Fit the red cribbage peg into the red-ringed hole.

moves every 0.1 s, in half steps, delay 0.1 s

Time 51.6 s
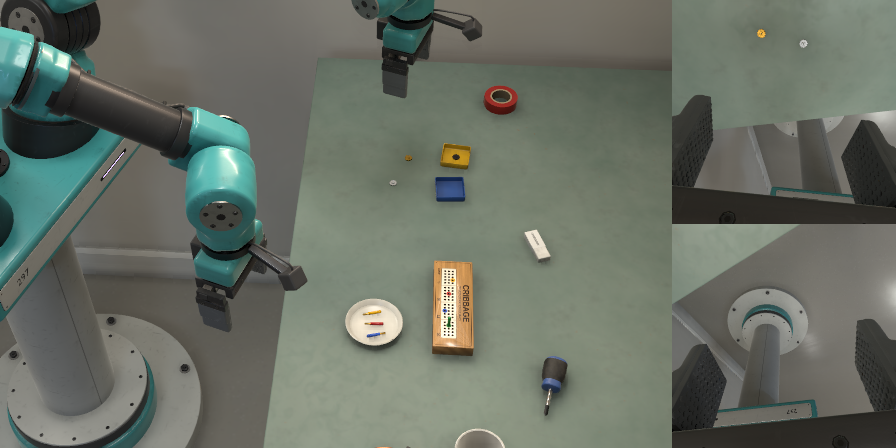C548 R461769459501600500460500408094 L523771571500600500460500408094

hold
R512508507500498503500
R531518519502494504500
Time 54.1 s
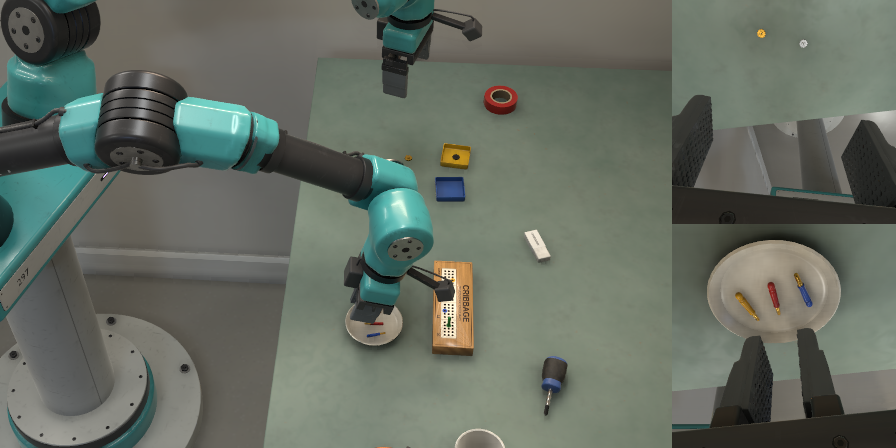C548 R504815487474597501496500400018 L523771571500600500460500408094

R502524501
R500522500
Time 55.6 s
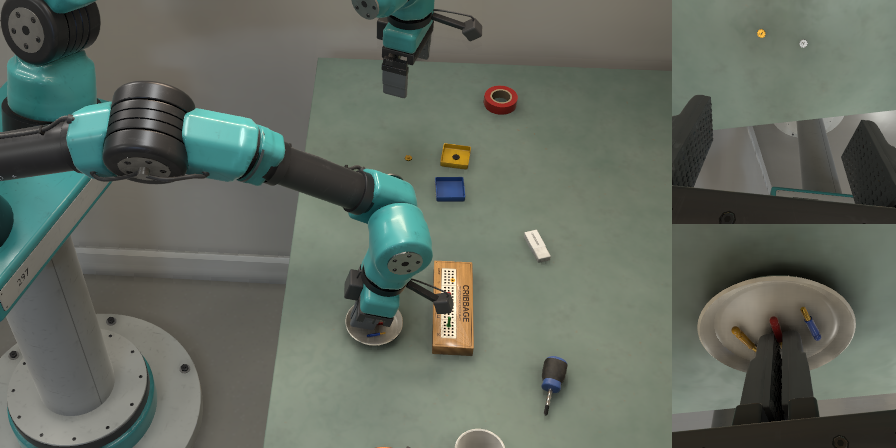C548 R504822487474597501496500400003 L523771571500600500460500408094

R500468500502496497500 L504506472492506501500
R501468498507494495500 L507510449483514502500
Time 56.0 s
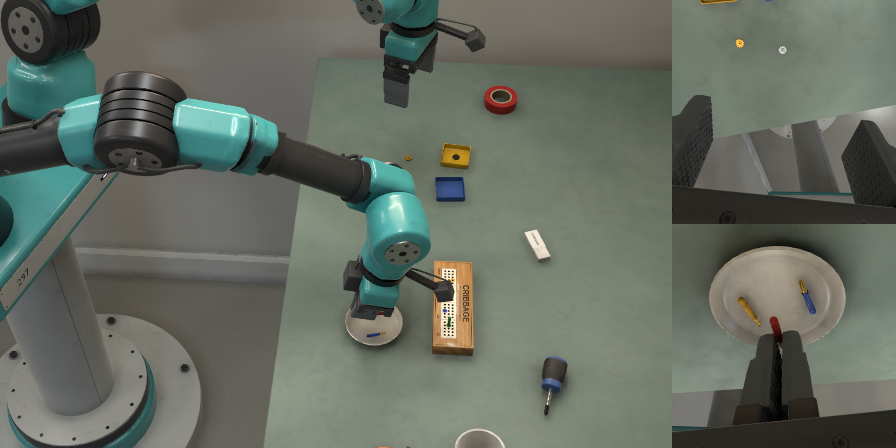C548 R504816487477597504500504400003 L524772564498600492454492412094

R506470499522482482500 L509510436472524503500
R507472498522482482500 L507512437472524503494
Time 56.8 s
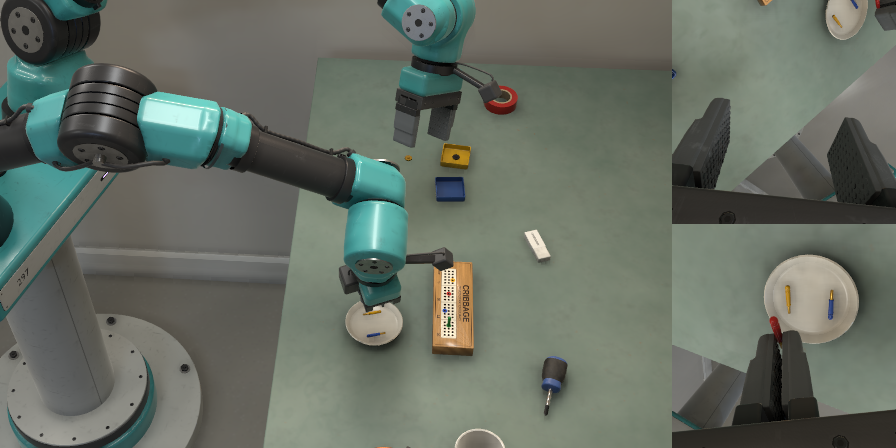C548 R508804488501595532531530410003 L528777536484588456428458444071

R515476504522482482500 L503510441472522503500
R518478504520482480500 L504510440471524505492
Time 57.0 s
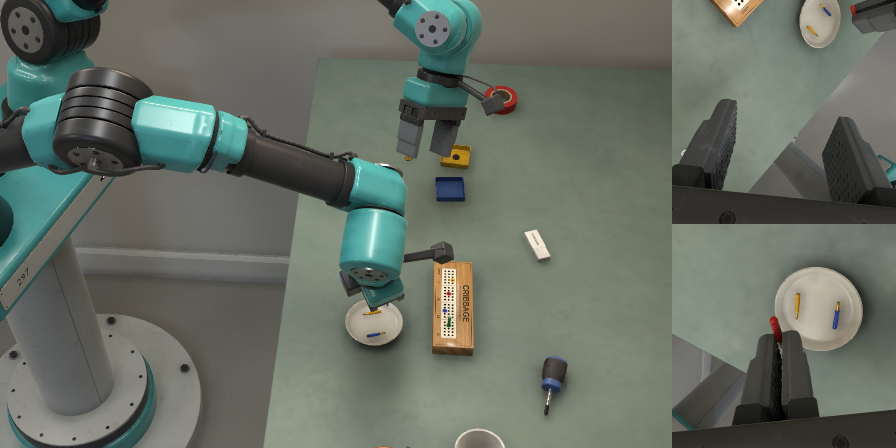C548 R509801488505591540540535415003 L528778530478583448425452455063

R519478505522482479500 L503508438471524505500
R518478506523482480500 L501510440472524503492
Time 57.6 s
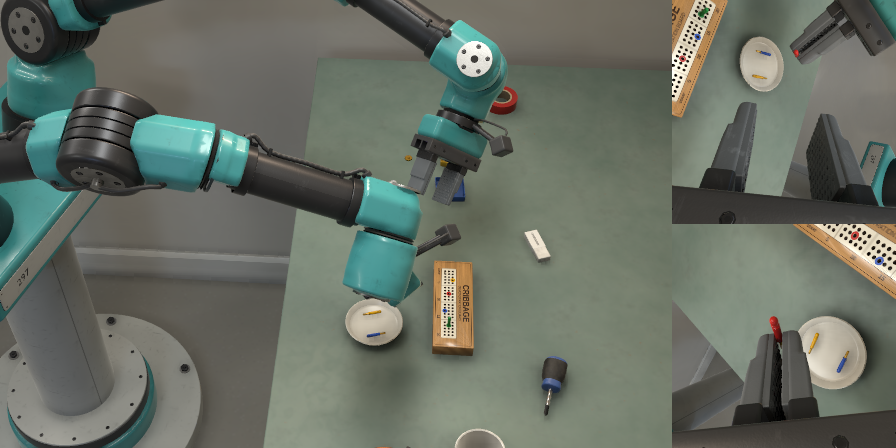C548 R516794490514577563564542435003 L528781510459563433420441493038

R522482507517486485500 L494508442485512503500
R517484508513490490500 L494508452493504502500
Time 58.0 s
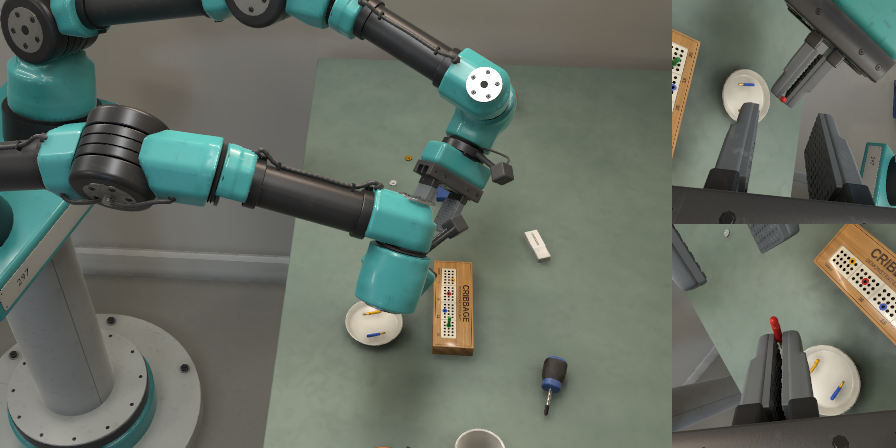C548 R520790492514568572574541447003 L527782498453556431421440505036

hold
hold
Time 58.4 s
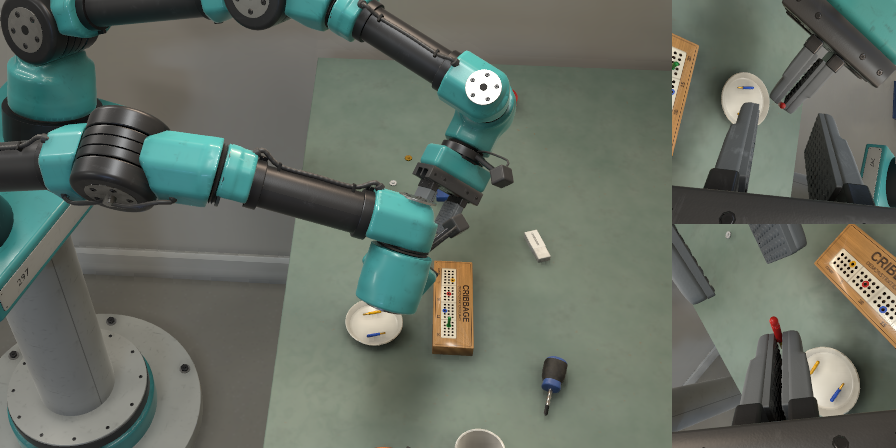C548 R520790492514567572574541447003 L527782498453556431420440505036

L495506468
L494506472501500498489
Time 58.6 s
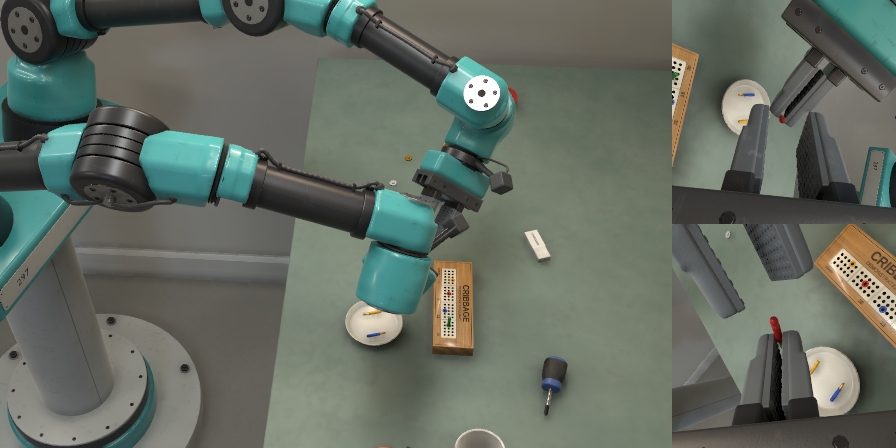C548 R520790492514567572574541447003 L526783494454556431420441505019

L492510481
L493510489
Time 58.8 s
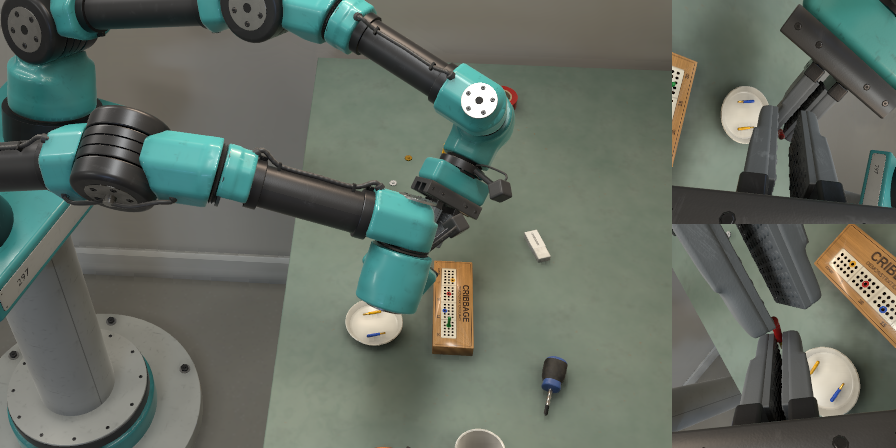C548 R520790492514567572574541447003 L526784491454557432419441505013

hold
hold
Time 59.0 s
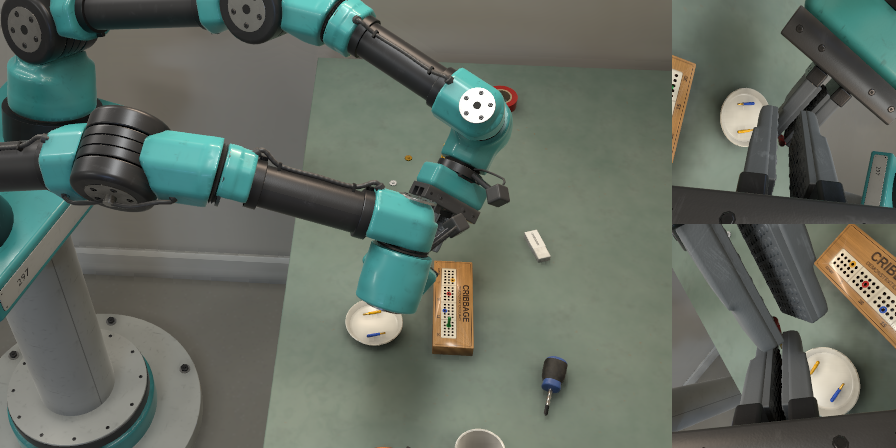C548 R520790492514567572574541447003 L525785491454557432419441505013

L500500500
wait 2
L497502498
L495502496500498500487
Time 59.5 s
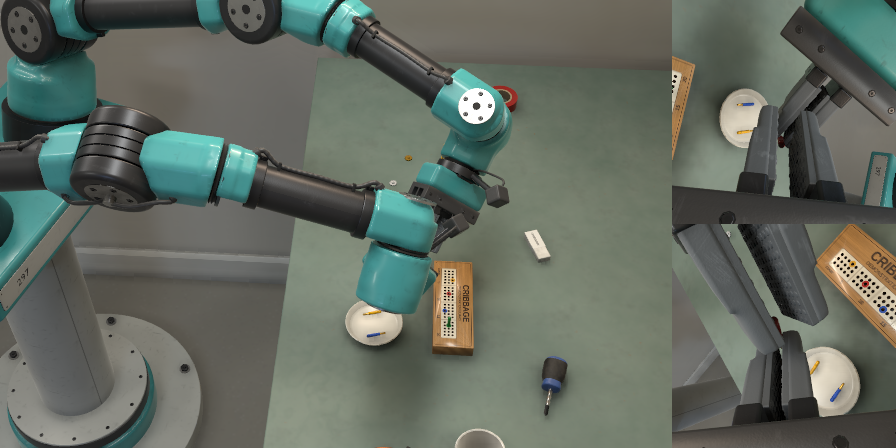C548 R520790492514567572574541447003 L525785491454557432419441505013

hold
hold
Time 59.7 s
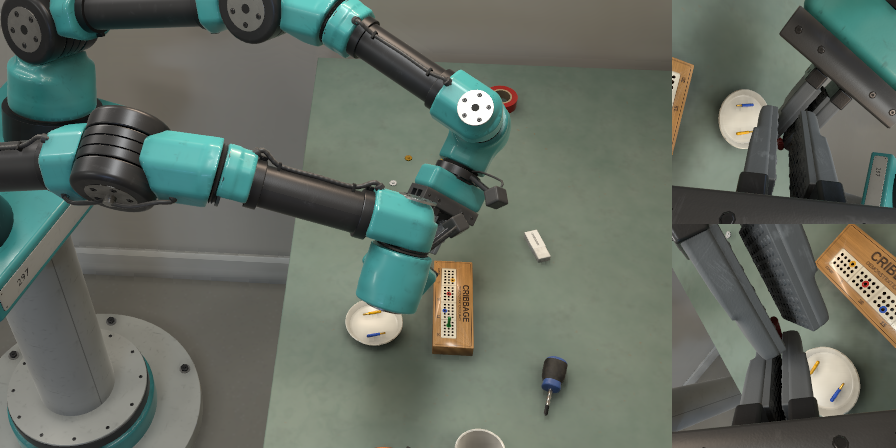C548 R520790492514567572574541447003 L524785490454557431419441505010

hold
hold
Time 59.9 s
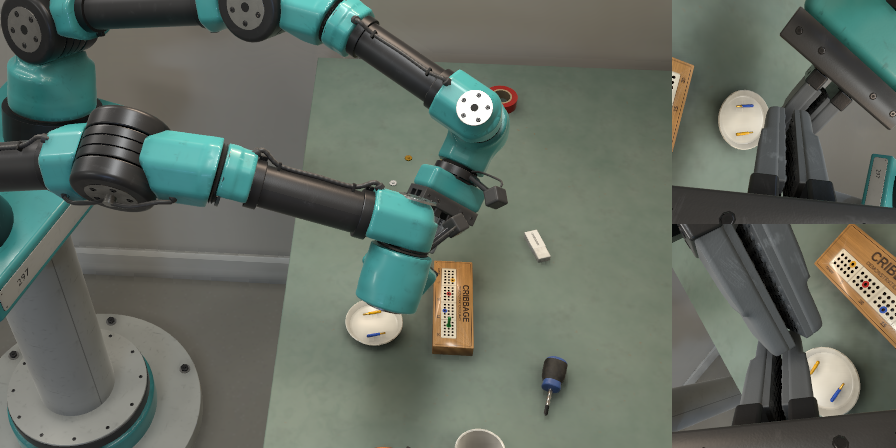C548 R520790492514567572574541447003 L524785490455557431419441504004

hold
R500500500500500500512
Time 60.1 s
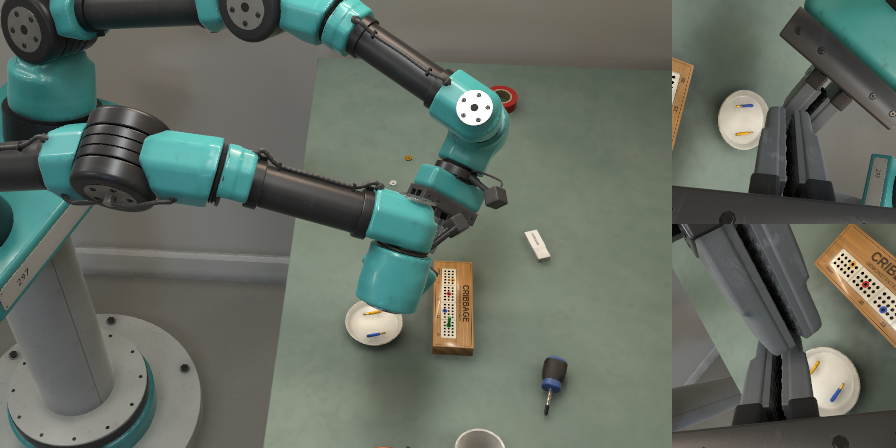C548 R520790492514567572574541447003 L524785490455557431419441504004

hold
hold
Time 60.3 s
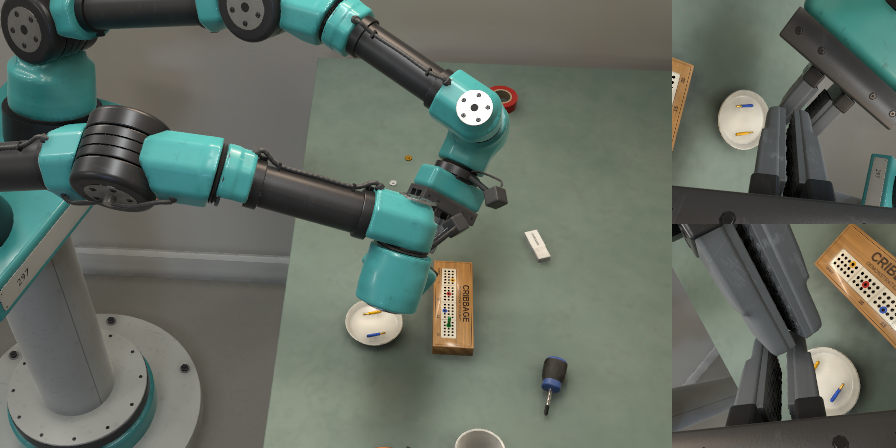C548 R520790492514567573574541447013 L524785490455557431419441505004

hold
R501496496500500500504 L505506507501500498500
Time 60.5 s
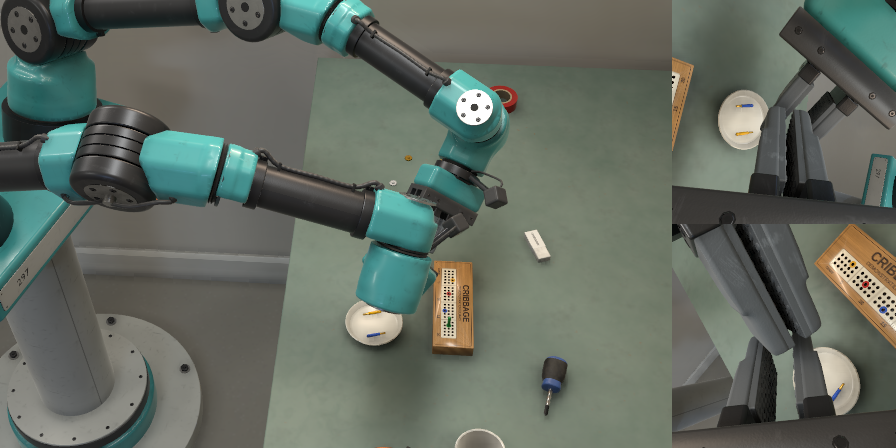C548 R520790492514567572574541447015 L524785490455557431419441504004

R498488486497500500500 L514520518502498494500
R493480474492500501510 L521528524507494488500
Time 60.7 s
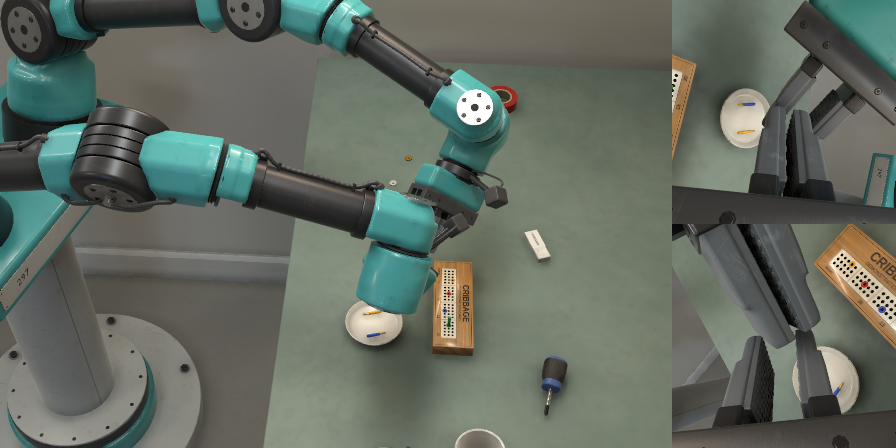C548 R520789491514568572574541447019 L525786491455558432419442504004

R486472463482500504500 L527526521513490477500
R481472457472500506512 L529524515515488471500
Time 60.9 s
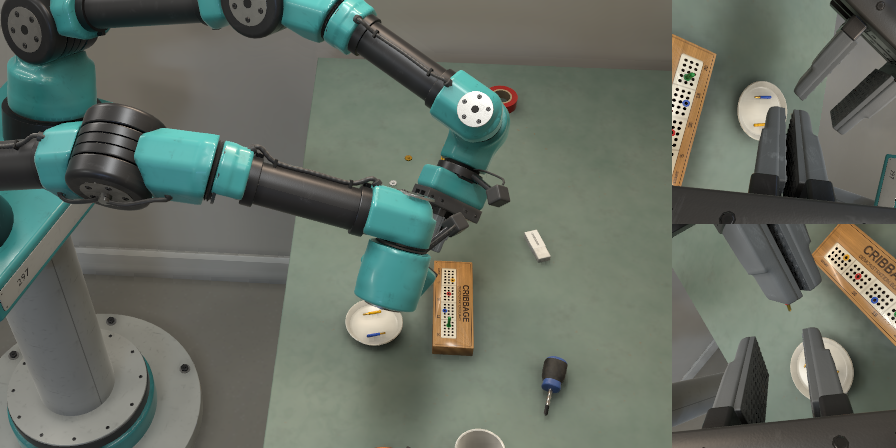C548 R519787488514571569574539445030 L528789494461562432416446500004

R476474453468500505500 L529526512516488470500
R470486454469498507512 L527530511519486469500
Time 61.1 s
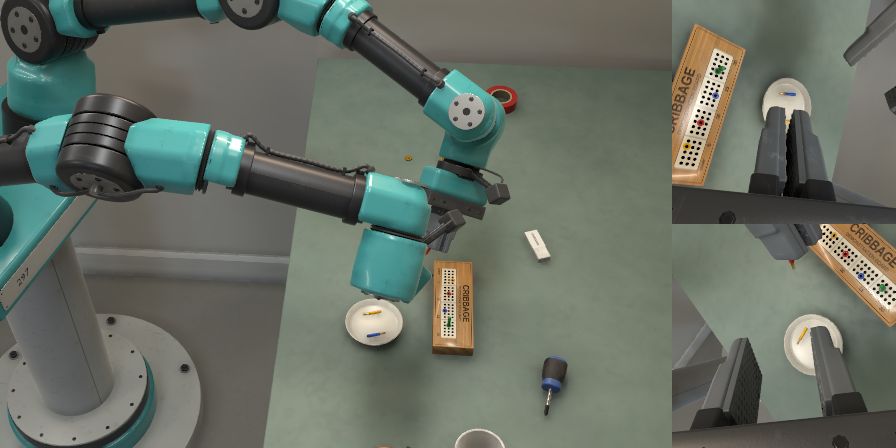C548 R516783483512578561573534441040 L531792496471570434410456493004

R464496459469498507500 L525532510519486469500
R462510465468500505500 L523536506517486468500
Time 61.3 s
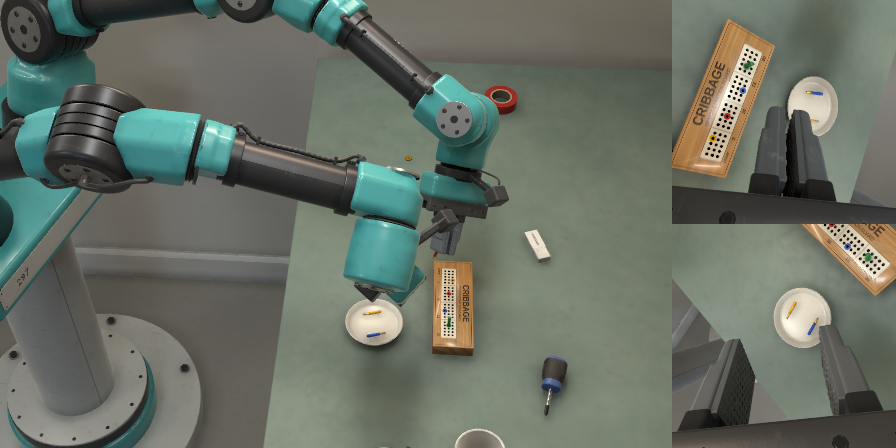C548 R513782478510585552572529438050 L534795497483577438406468486004

R459518471467500507500 L519538502517486468500
R462520478467500507500 L514544501517488468500
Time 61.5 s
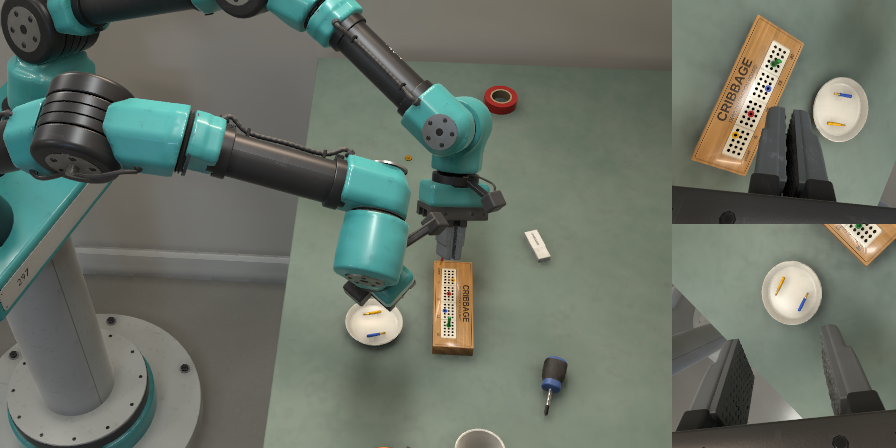C548 R509784474509591541572523434050 L536799497495582443404480480004

R473516486468500505500 L510548500517488472500
R483510492472500506500 L506544499512490479500
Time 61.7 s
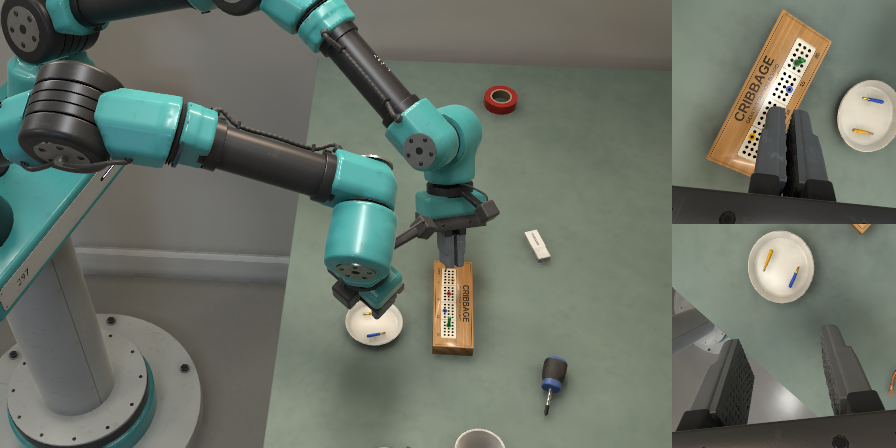C548 R505786472506595530571517432050 L538804498506585448404492475004

R494504498479500504500 L501538498
R500500500488500503500 L500526500502498497500
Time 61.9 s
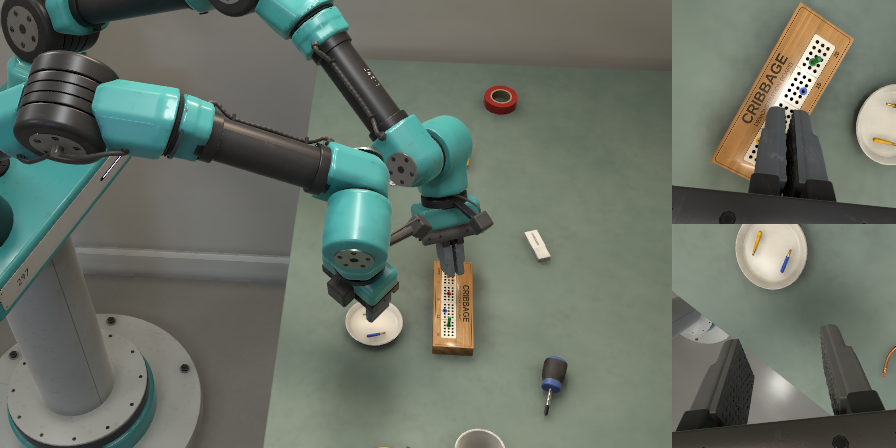C548 R503787471504598521571512430050 L538809497513586451404499472004

R500500500 L500514500
hold
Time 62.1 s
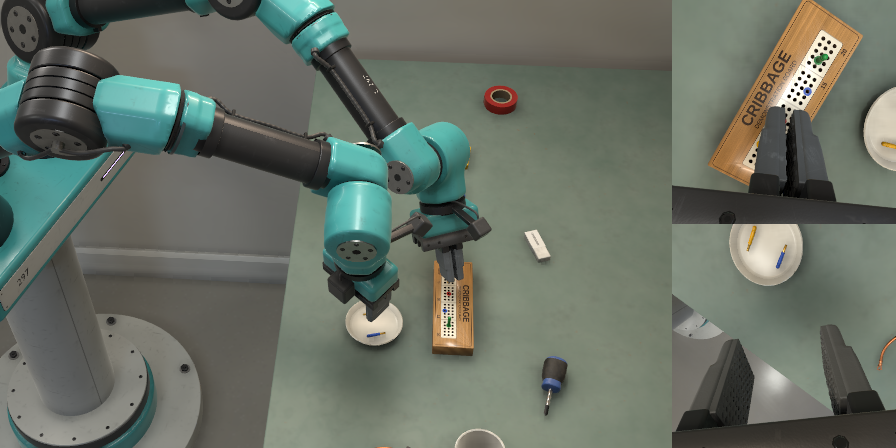C548 R503787471504598517571510430050 L538811497514587452404500471004

hold
R500500500
L500500497
L501502493
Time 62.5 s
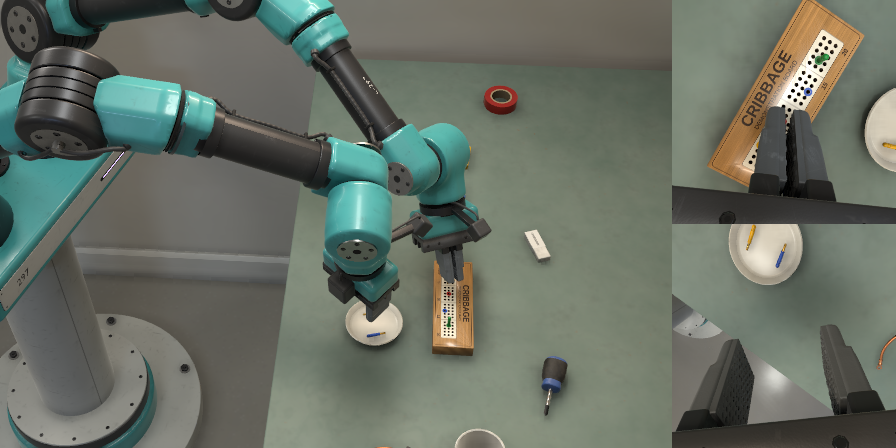C548 R503787471504598517571510430050 L538811497514587452404500471004

L500504490
L501504488498500499500
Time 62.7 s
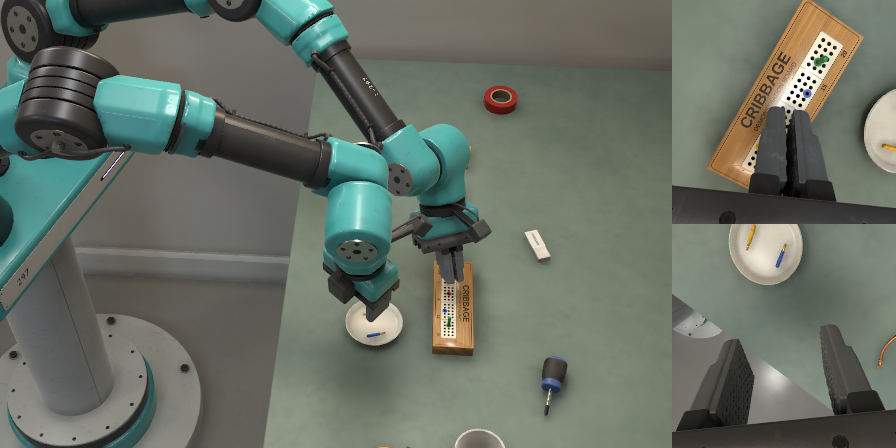C548 R503787471504598517571510430050 L538812497514587452404500471004

L501504488
L502506491
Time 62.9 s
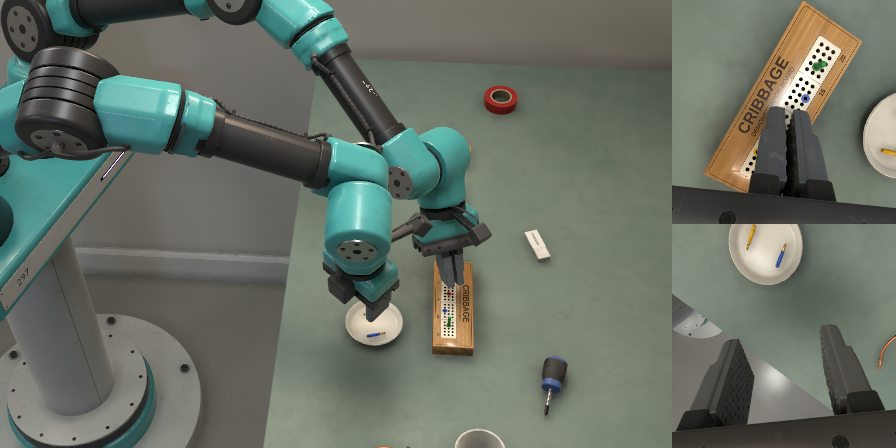C548 R503787471504598517571510430050 L538812496514586452404500471004

L502506494
L500506497
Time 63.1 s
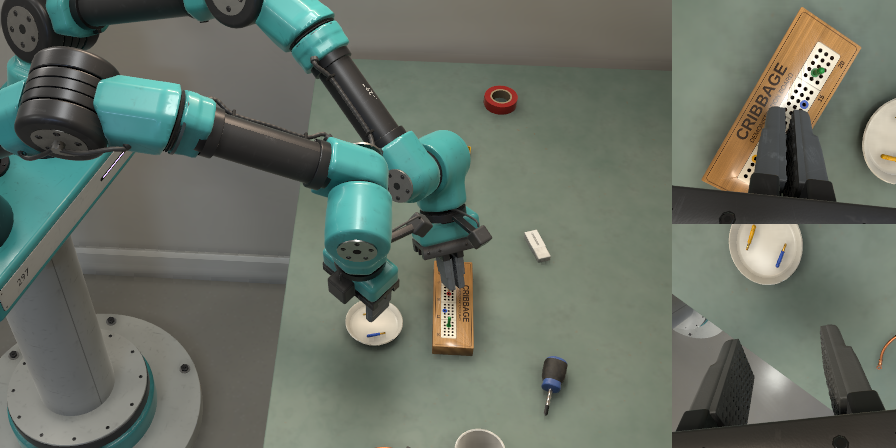C548 R503787471504598517571510430050 L539813494514586452404500471004

L500506500
L500506500
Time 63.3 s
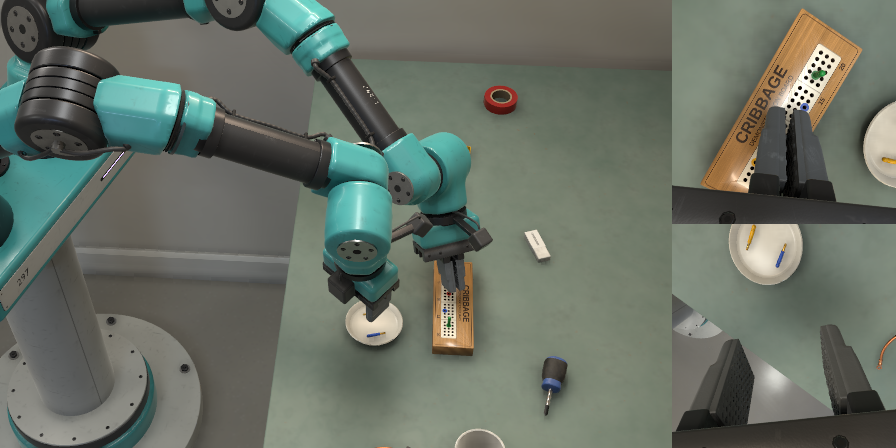C548 R503787471504598517571510430050 L539813494514586452404500471004

L500506500
L500506500
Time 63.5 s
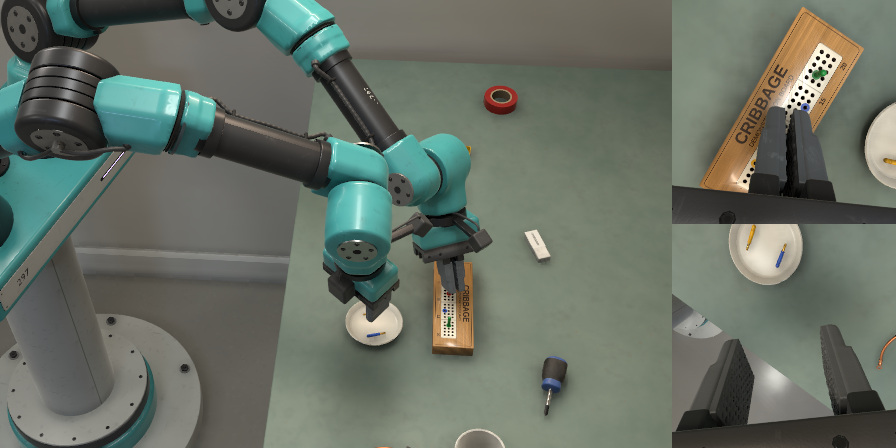C548 R503787471504598517571510430050 L539814494514586452404500471004

L500508500
L500510500
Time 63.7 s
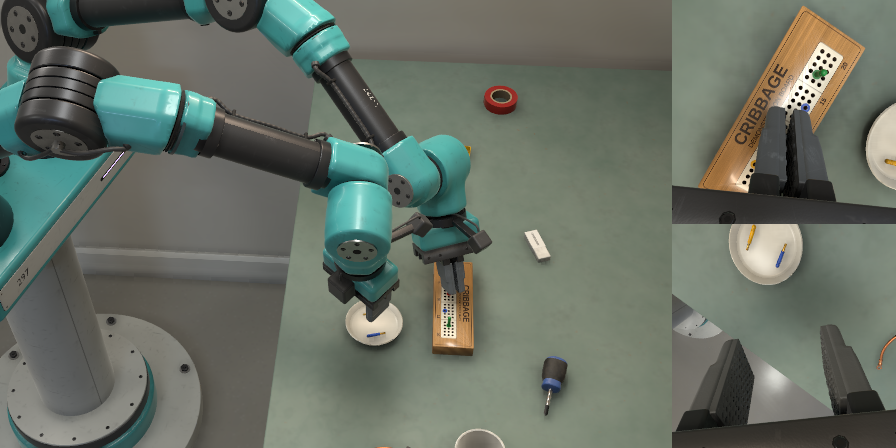C548 R503787471504598517571510430050 L539814494514586452404500471004

L500510500
L500510500
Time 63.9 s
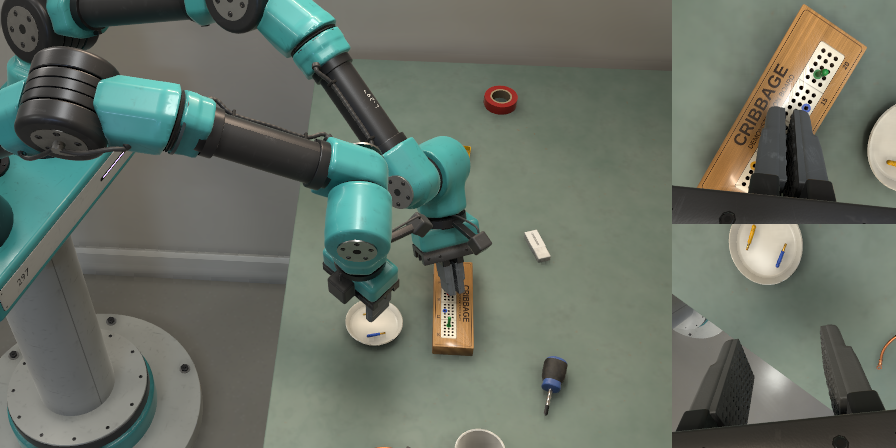C548 R503787471504598517571510430050 L539815494514586452404500471004

L500510500
hold
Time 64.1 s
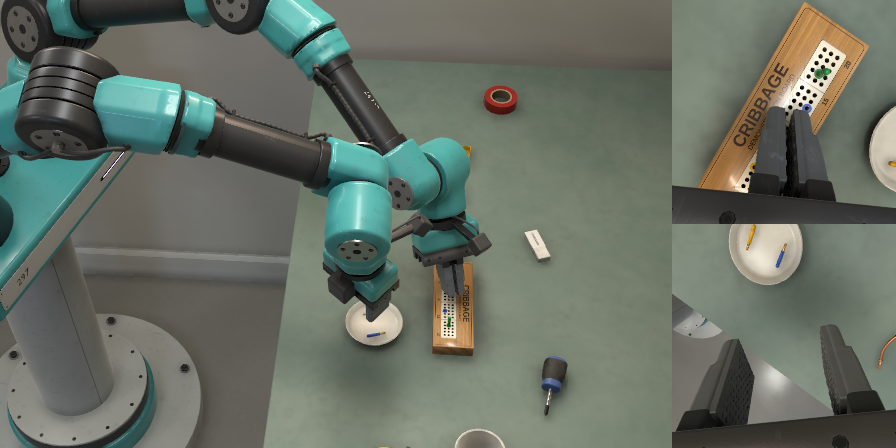C548 R503787471504598517571510430050 L539816494514586451404500471004

hold
L500502500
L500498500
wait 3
L500496500
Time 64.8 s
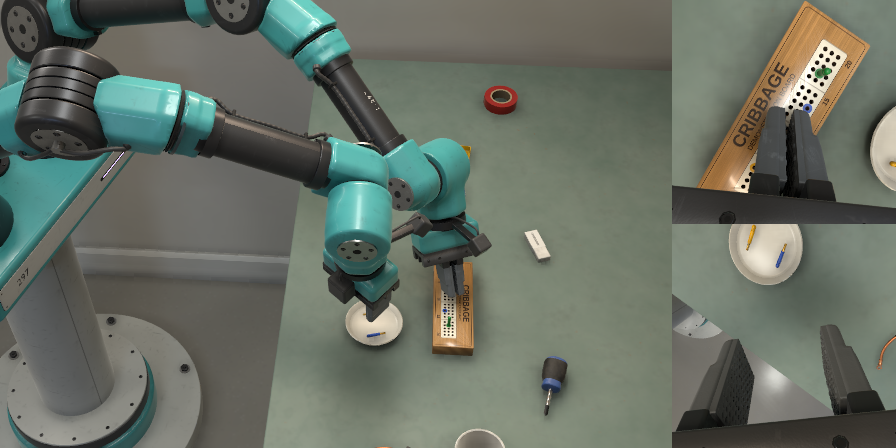C548 R503787471504598517571510430050 L539816494514586452404500471004

hold
hold
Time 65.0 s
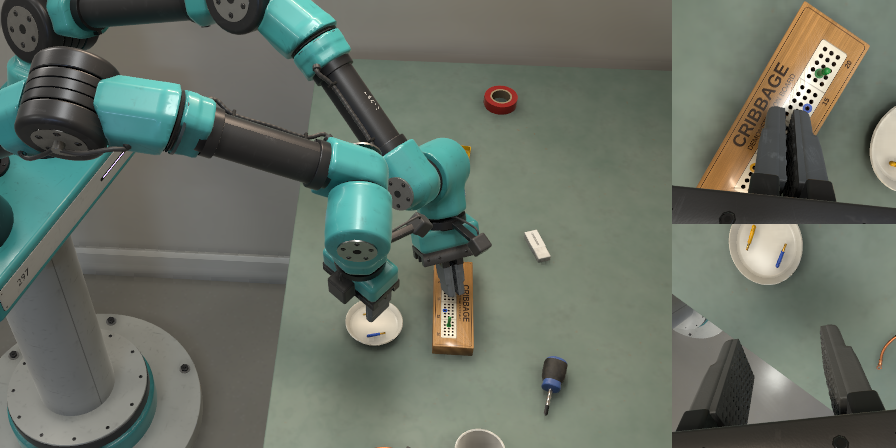C548 R503787471504598517571510430050 L539816494514586452404500471004

L500498500
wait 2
L500502500
L500504500500500500512
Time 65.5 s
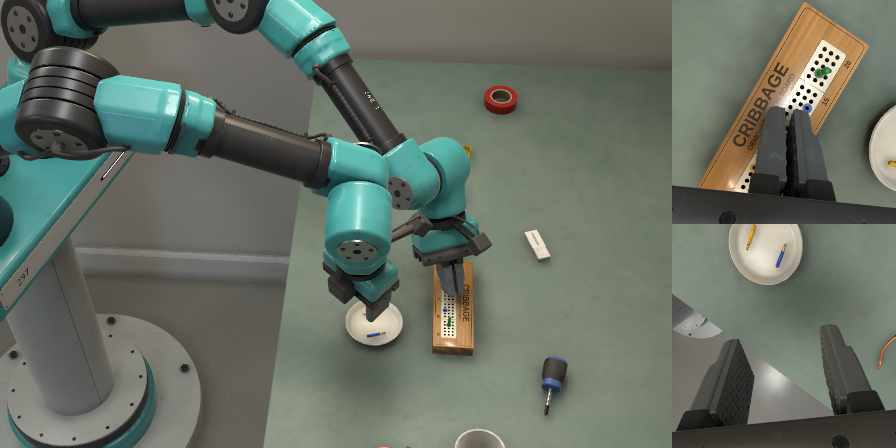C548 R503787471504598517571510430050 L539816494514586452404500471004

hold
hold
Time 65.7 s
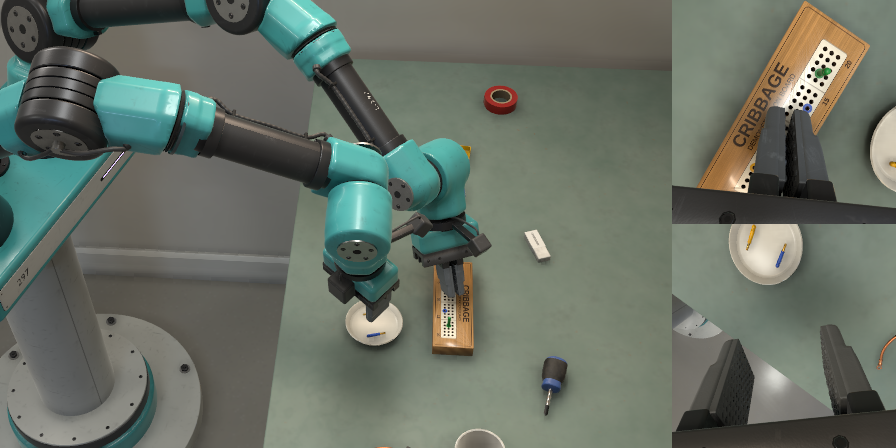C548 R503787471504598517571510430050 L539816494514586452404500471009

hold
L500498500500500500504
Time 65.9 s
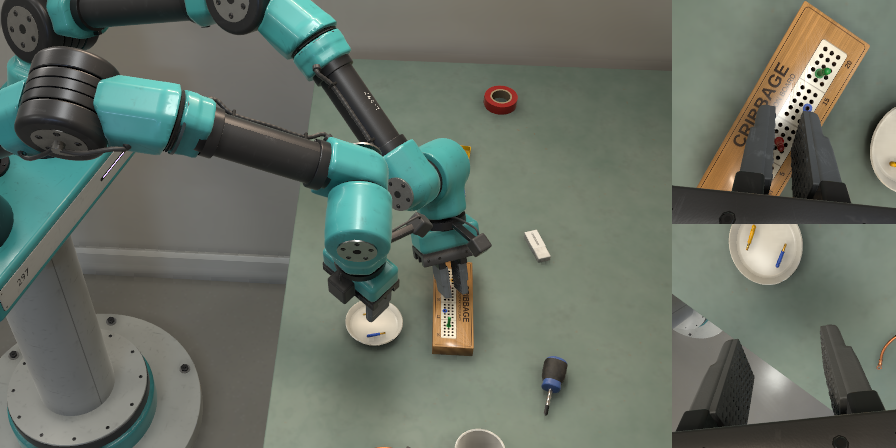C548 R503787471504598517571510430050 L539816494514586452404500471016

L500482500
L499462502500500500508
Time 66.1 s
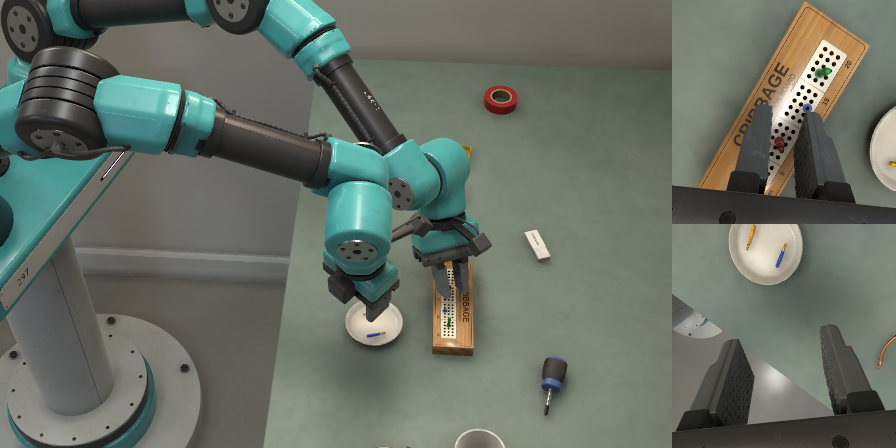C548 R503787471504598517571510430050 L539816494514586452404500471020

L498444506
L497432510500500500507
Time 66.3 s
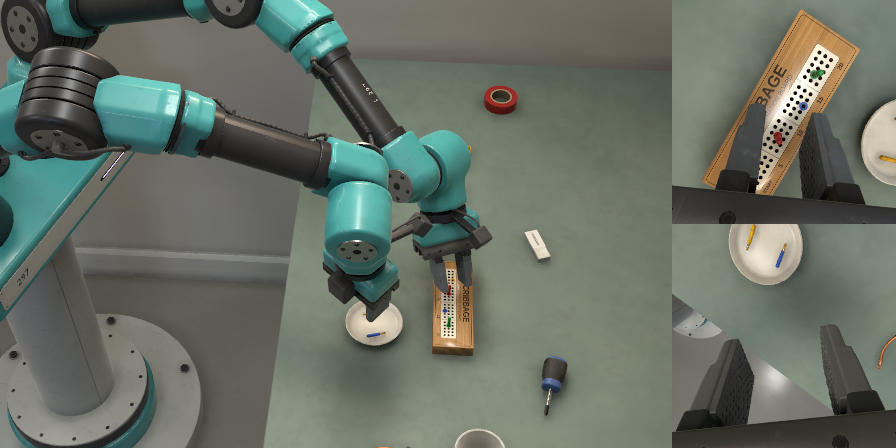C548 R503787471504598517571510430050 L539811494514586451404500471028

L496426515
L495426516502500501505
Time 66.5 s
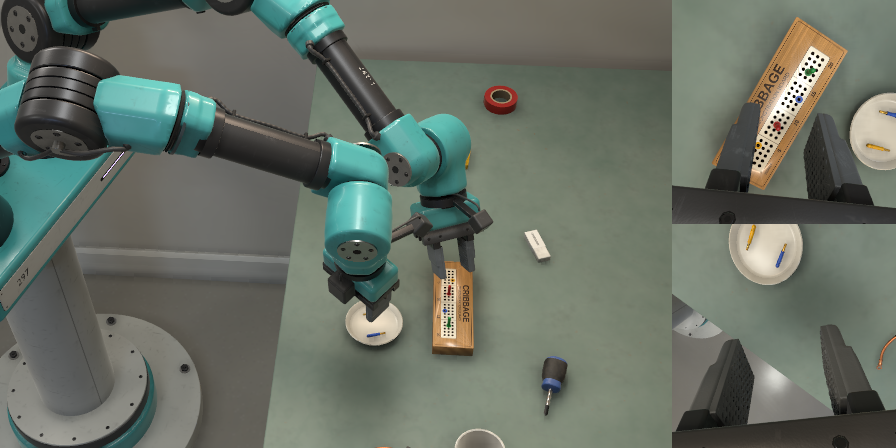C548 R503787471504598517571510430050 L538803496515586451404500471035

L495434516
L496448512
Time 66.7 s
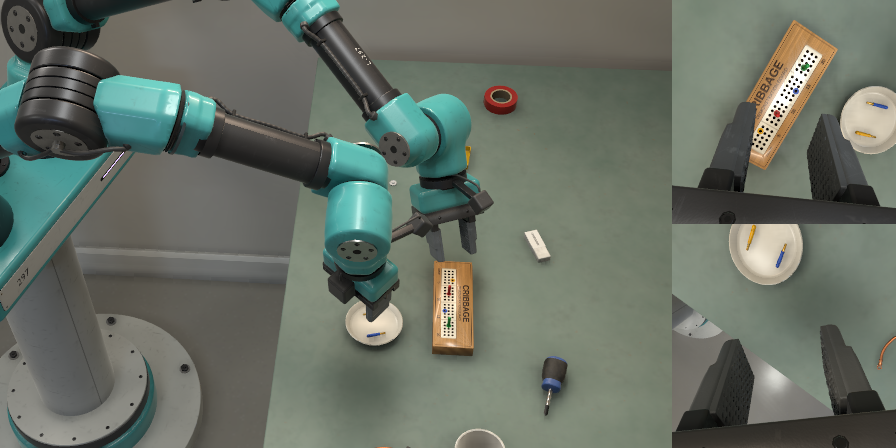C548 R503787471504598517571510430050 L538795498514587452404500471040

L497472508
hold
